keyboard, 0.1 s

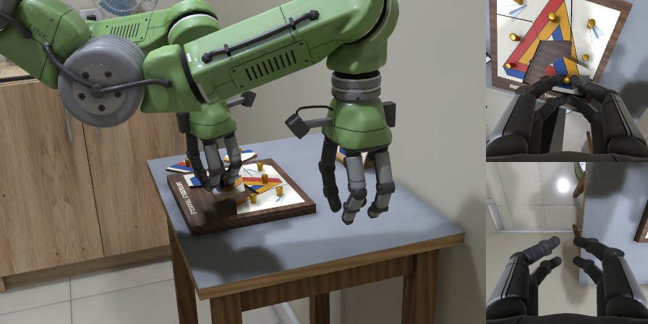R 127 357 716, 0 100 0, -30 0 95, 20, tips 19 -18 147, 18 18 146, -18 17 146, -18 -17 146. L -67 397 921, 6 99 10, 51 6 -86, 7, tips 18 11 146, 18 -12 146, -18 -6 144, -18 6 144. Base. Camera 462, -2 37 93, 100 6 0

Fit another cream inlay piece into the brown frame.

R> x1 L> a3 f4 s5 x7 thumb 0 1 1 index 0 -1 1
